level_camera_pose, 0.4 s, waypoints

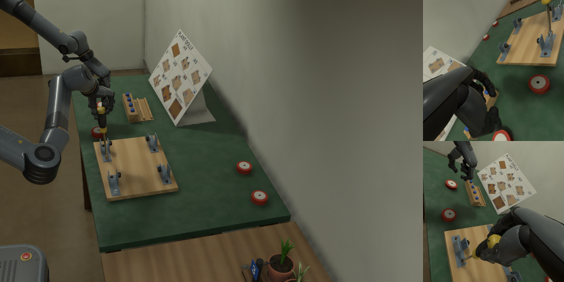R -304 989 1506, 5 100 -1, 51 -1 86, 24, tips 22 27 126, 25 67 126, 6 67 121, -14 43 56. L -370 1077 1813, 1 100 1, -95 0 32, 8, tips 17 -29 107, 25 -64 109, 6 -44 75, -13 -40 67. Base. Camera 2022, 5 58 81, 100 -9 0
R424747627505600499551499586024t500500500i500500500m500500500r500500500 L408769703501600501405500532008t500500500i500500500m500500500r500500500 B500500500

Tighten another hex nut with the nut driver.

R424745627505600499550499586009t504543482i498477491m500482491
